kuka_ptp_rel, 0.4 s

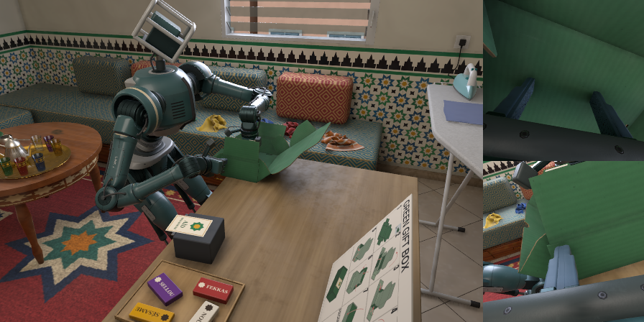R joints -3 39 -4 129 -83 67 -51, 337 -105 64, 15 93 -33, 99 -16 0, 0. L joints 74 17 -80 102 75 -98 87, 401 6 15, 1 0 -100, -8 100 0, 80. Torso joints 290. Base. Camera 893 -1221 725, -35 81 -47, 92 39 -2

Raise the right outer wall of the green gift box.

R: PTP_REL {A1 -16.66, A2 -4.33, A3 13.12, A4 3.05, A5 3.65, A6 -5.37, A7 -7.58}
L: PTP_REL {A1 0.12, A2 -0.01, A3 0.10, A4 0.05, A5 0.14, A6 -0.13, A7 0.04}
SET_torso({t1 -1.3})
